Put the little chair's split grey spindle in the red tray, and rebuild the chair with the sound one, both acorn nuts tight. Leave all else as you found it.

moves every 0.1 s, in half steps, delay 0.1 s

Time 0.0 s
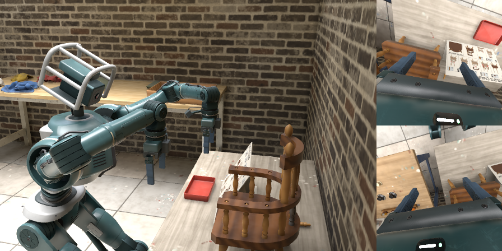C518 R472626519500600500522500598110e424583462 L519632591500600500522500598110e480588654

hold
R500498500 L500498500
R500490500e500490500 L500490500e500490500
R500480500e500480500 L500480500e500480500
R500470500e500468500 L500470500e500468500
R500462500e500462500 L500462500e500462500
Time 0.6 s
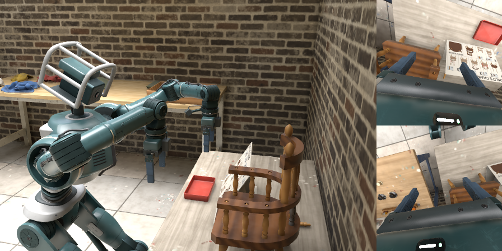C518 R472623519500600500522500598110e424580462 L519629591500600500522500598110e480584654

R500452500e500456500 L500452500e499456498
R500448500e501454502 L500448500e499454498
R500450500e501454502 L500450500e499454498
R500456500e500456500 L500456500e500456500
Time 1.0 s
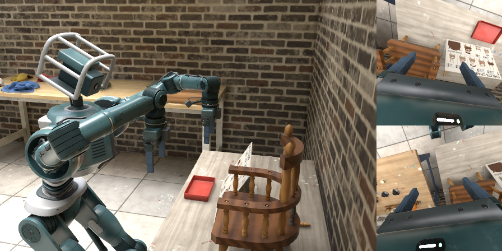C518 R472613519500600500522500598110e424570462 L519619591500600500522500598110e480575654

R500454500e500456500 L500454500e500456500
R500458500e500456500 L500458500e500456500
R500458500e500456500 L500458500e500456500
R500456500e500456500 L500456500e500456500
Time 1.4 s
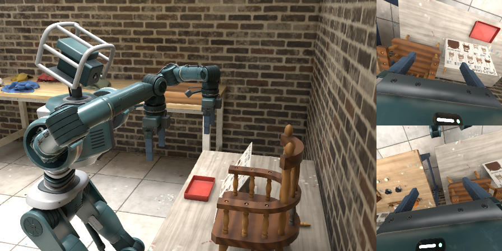C518 R472605519500600500522500598110e424563462 L519611591500600500522500598110e480568654

R500454500e500456500 L500454500e500456500
R500456500e500456500 L500456500e500456500
R500456500e500456500 L500456500e500456500
R500458500e500458500 L500458500e500458500
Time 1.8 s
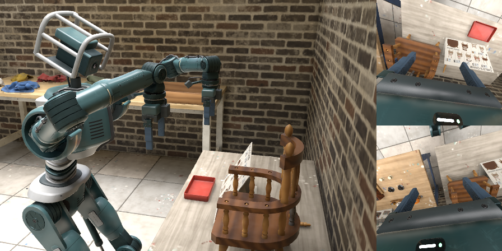C518 R472594519500600500522500598110e424552462 L519600591500600500522500598110e480556654

R500458500e500458500 L500458500e500458500
R500460500e500458500 L500460500e500460500
R500458500e500458500 L500458500e500458500
R500458500e500458500 L500460500e500458500
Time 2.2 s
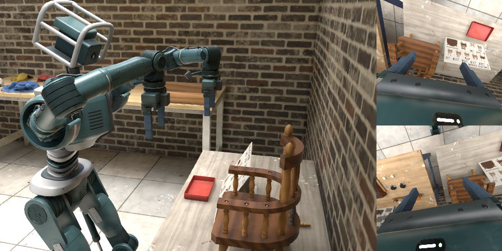C518 R472586519500600500522500598110e424543462 L519591591500600500522500598110e480548654

R500458500e500458500 L500458500e500458500
R500458500e500458500 L500458500e500458500
R500458500e500458500 L500458500e500458500
R500458500e500458500 L500458500e500458500
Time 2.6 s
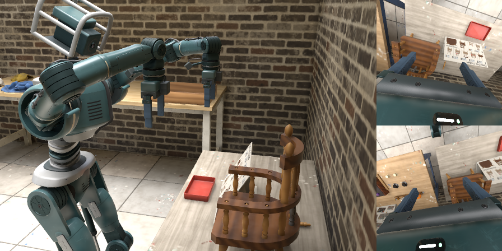C518 R472578519500600500522500598110e424536462 L519584591500600500522500598110e480541654

R500460500e500460500 L500460500e500458500
R500462500e500460500 L500462500e500460500
R500466500e499462498 L500466500e501462502
R500474500e501466497 L500474500e501466504
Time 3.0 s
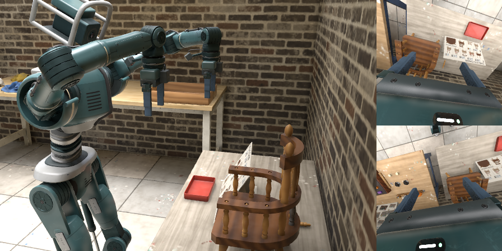C518 R472569519500600500522500598110e424528462 L519575591500600500522500598110e480532654

R500486500e501478497 L500484500e501478502
R500494500
hold
hold
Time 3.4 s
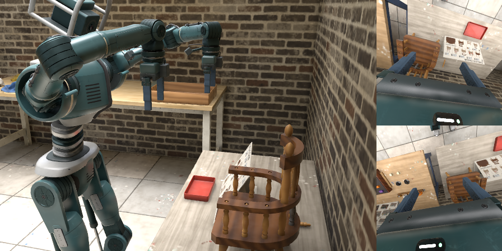C518 R472566519500600500522500598110e424523462 L519572591500600500522500598110e480527654

L500498500
hold
B499500502
B494503512
B487506528
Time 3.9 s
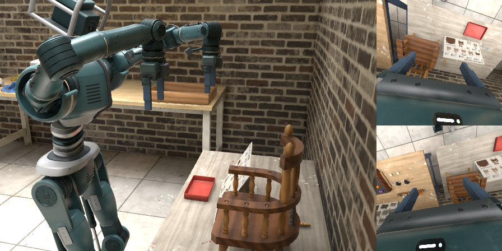C518 R473566520500600500521500598110e425523463 L519572593499600501521500598110e479528656

B478510546
B471512559
B467513567
B467513569
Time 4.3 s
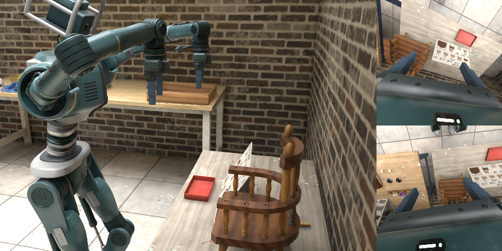C518 R471566538500600500508500600110e431523472 L508572616499600500508500600110e464528670

B468513567
B472511559
B479509544
B487505528
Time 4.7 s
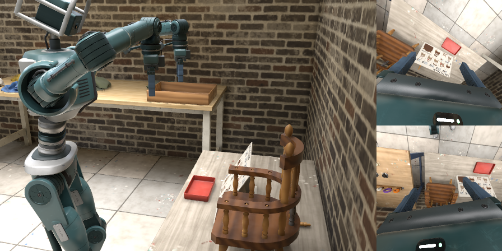C518 R466565562500600500489500599110e438523490 L487571645500600500489500599110e433528690

B496502512
B502500508
B505499516
B507498529
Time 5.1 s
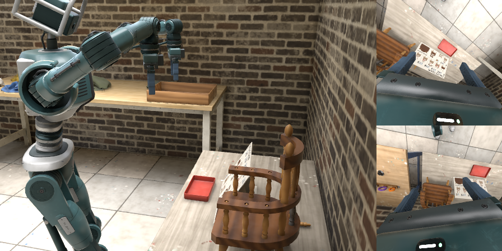C518 R465566566500600500485500599110e441523495 L483571650500600500485500599110e424528695

B509498541
B512498551
B514498560
B516498567
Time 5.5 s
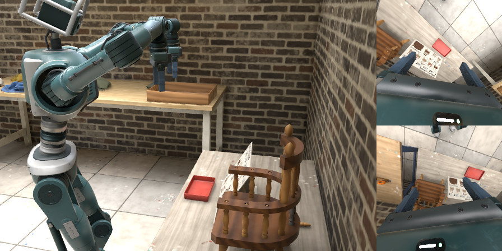C518 R472566579500600500473500596110e454523503 L479571664500600500473500596110e416528701

B517498574
B518497579
B519497581
B520497582
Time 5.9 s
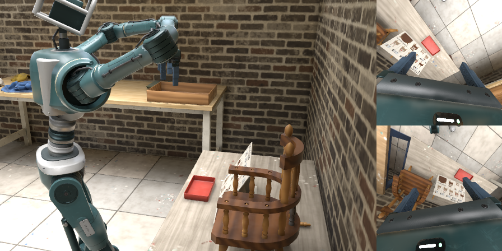C518 R479566602500600500453500588110e478523524 L468571688500600500453500588110e399528709

B520497582
B519497580
B518497577
B517497571
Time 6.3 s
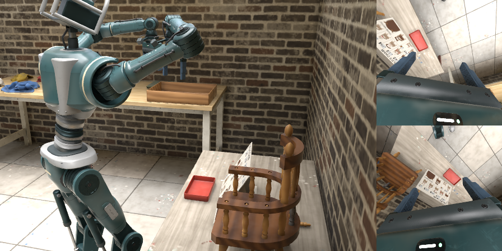C518 R482566629500600500433500574110e499523553 L451572709500600500433500575110e379528714

B515498565
B513498558
B511498548
B509498537
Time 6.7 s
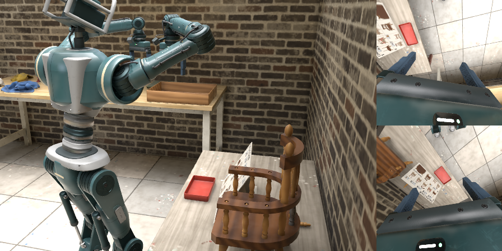C518 R479566652500600500420500560110e511523584 L432572724500600500420500560110e358528714

B506499526
B504499515
hold
hold
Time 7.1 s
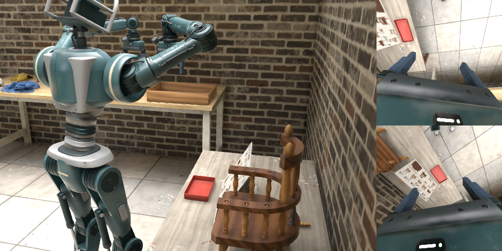C518 R477566658500600500417500556110e513523592 L427572727500600500417500556110e354528714

hold
hold
hold
hold
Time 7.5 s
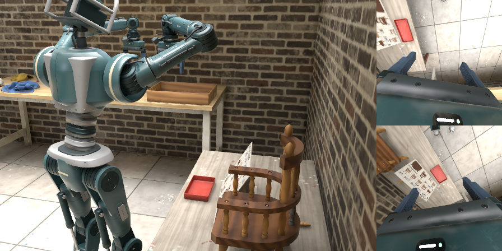C518 R477566657500600500417500556110e513523592 L427571727500600500417500556110e354528714

hold
R503502492499508508460
R508506482499520523460
R519510464496538544460
R529510451493556559460
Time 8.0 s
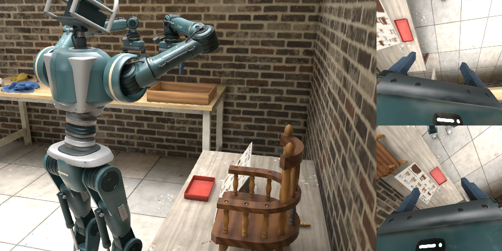C518 R478566656493600500421494561098e515525589 L427571727500600500417500556110e354528714

R536510441489570569461
R539510436481580573500
R544508435477582574500e498572377
R547506435471582573500
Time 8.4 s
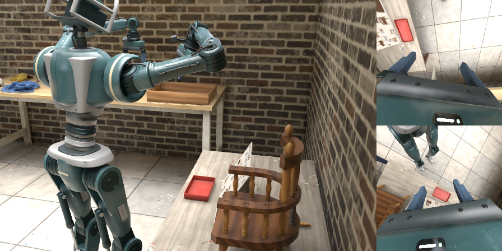C518 R485568644450586507466473590062e520540568 L427571727500600500417500556110e354528714

R548504436466580570500
R549504438460576570500
R551504437457574572500
R554506437453572574500
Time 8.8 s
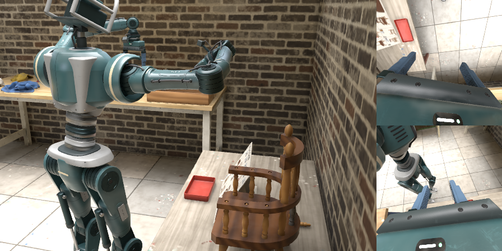C518 R495569631422556528532496595050e515554545 L427571727500600500417500556110e354528714

R557508434447568573500
R559510434446564575500e446540433
R561514433443560574500e443536438
R561516430440558574500
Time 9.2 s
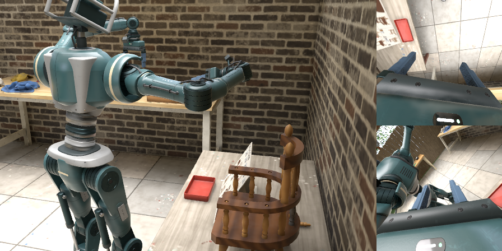C518 R507570617421528554560552561050e505563528 L427571727500600500417500556110e354528714

R563516426437556577500
R564518425436554575500
R564520425434552574500
R563520423433552575500e464482471
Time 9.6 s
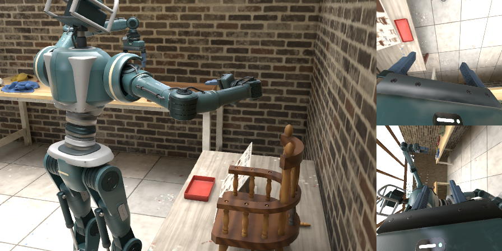C518 R521574602436518575533594506050e494566518 L427571727500600500417500556110e354527714

R562520422433554575500e468478475
R562518419433554572500e476470481
R562518419433556569500e482460486
R562518419433560569500
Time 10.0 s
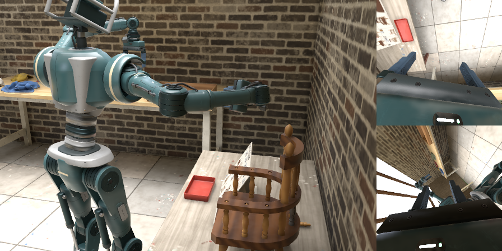C518 R536578584459530586467583454050e486559512 L427571727500600500417500556110e354527714

R562518419433562567500
R560518417434566564500
R559518419435570560500e506448510
R559518416435574557500e512452516
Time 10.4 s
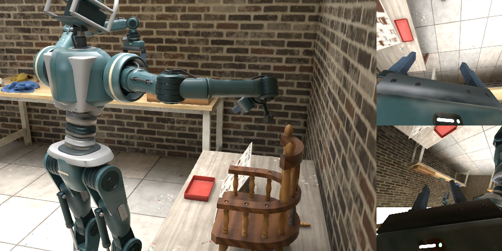C518 R548582567477556580416530455050e486547513 L427572727499600500417500556110e354527714

R558518414437576553500
R559520413438580547500
R560522410438586541500
R558522409438588536500
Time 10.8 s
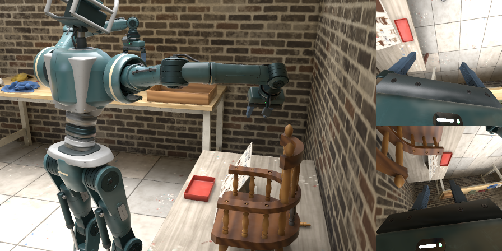C518 R559586551489579560401489497050e489540517 L427571727500600500417500556110e354528714

R558524406439590530500
R557526407440592523500e545492545
R554528413447590512500
R547528424454582506500
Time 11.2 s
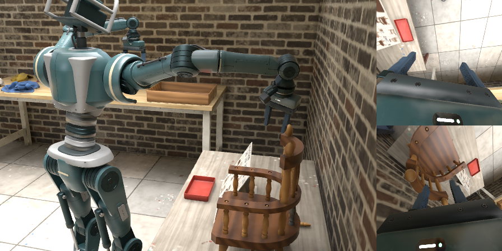C518 R571591532497597525426481564050e498534526 L427571727500600500417500556110e354528714

R533522444467562502500
R521516466482540500500
R510508484492520499500
R503504495
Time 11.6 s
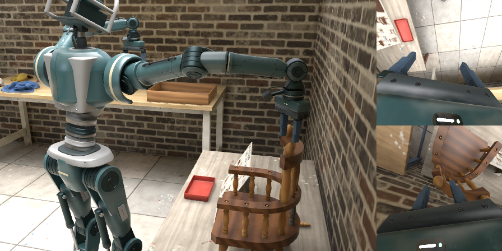C518 R579596519500600501465499594050e505537533 L427571727499600500417500556110e354528714

hold
hold
R503512503500500500500
R504526505
R502542506
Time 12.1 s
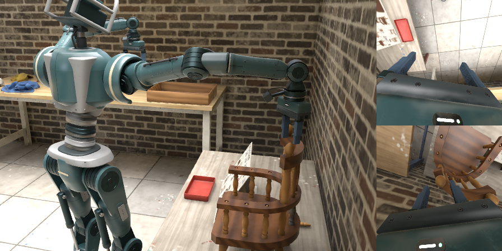C518 R579596519500600500467500594050e505537533 L427571727500600500417500556110e354528714

R501550504501500502500
R500546503
R501536502
R500518500
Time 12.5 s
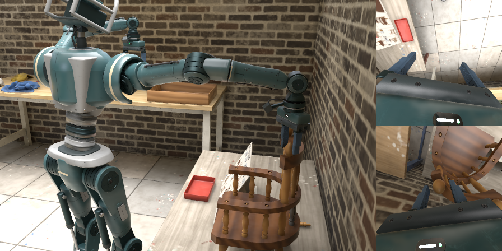C518 R579606520499600501467499594050e506542533 L427571727499600500417500556110e354528714

R500506500500500500460
R500498500500500500460
R500500500500500500460
R500500500500500500463
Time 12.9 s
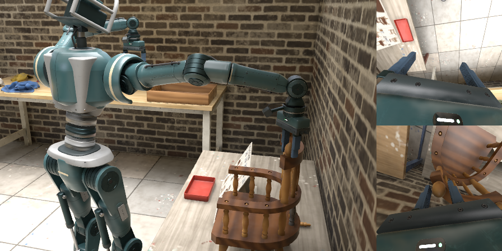C518 R579608520499600501467499594032e506542533 L427571727500600500417500556110e354528714

hold
hold
R500500500500492500500
R500500500500450500500
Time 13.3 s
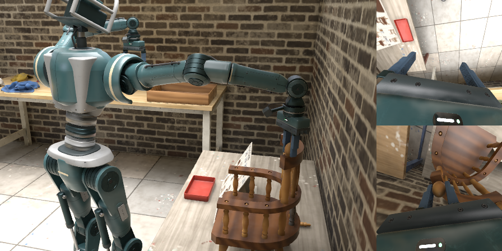C518 R579608520499600501467499594029e506542533 L427571727499600500417500556110e354528714

R500500500500404500500
R500500500500380500500
R500500500500376500500
R500500500500374500500
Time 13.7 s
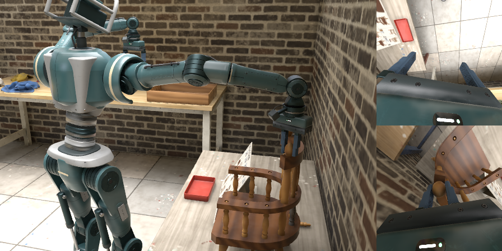C518 R579608520500600501415499553029e506543532 L427571727500600500417500556110e354528714

R502502499500374500500
R502502499501374502500
R502502499501376502500
R502502499500376500500
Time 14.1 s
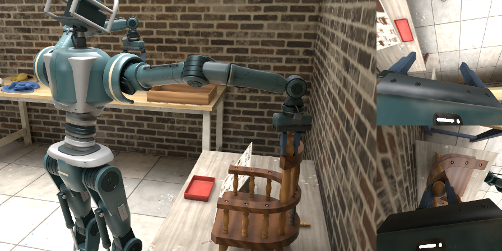C518 R579608520500600501403500477029e506543532 L427571727500600500417500556110e354528714

R503502497500374500500
R503502497500374500500
R504502499500374500500
R504502499500374500500e499514496
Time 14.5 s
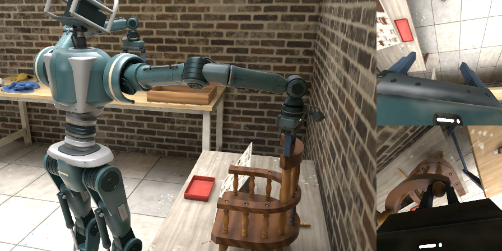C518 R579608520499600501457501410029e506544531 L427571727500600500417500556110e354528714

R504502499500374500500
R503502500500374500500
R504502502500376500500
R504502502500374500500
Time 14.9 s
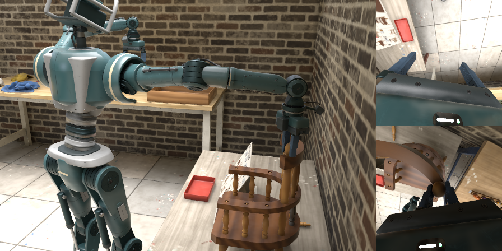C518 R579608519499600501544501410029e505546530 L427571727500600500417500556110e354527714

R504502502500374500500
R503502503501374502500
R503504503501374502500
R503504503501374502500
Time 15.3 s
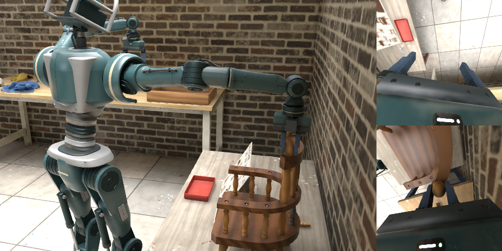C518 R579607519500600500598500478029e505546530 L427571727500600500417500556110e354527714

R500504503501374502500
R500504503501376502500
R500504503501384502500
R500504503501424502500
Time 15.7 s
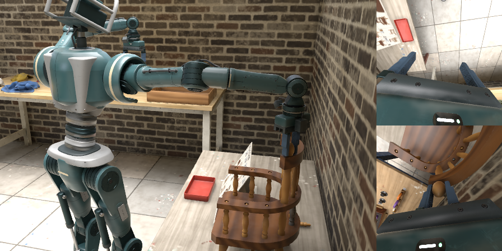C518 R580607519500600500578499562029e505547530 L427571727500600500417500556110e354527714

R500504503500470503500
R498504501500494503500
hold
hold
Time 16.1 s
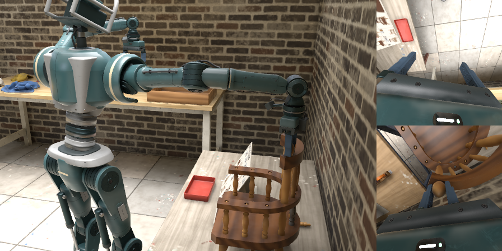C518 R580607519500600501552499585029e505547530 L427571727500600500417500556110e354527714

R498504501500550500511
R498504501500600500500e500504497
R498504501501626502500
R501500502500626500500
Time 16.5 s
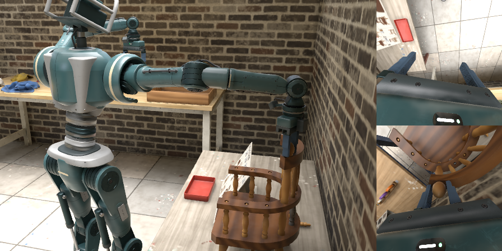C518 R579608520500600501584500554040e505548530 L427572727500600500417500556110e354528714

R500500500500626500500
R498500501500626500500
R500500500500626500500
R500500500500626500500
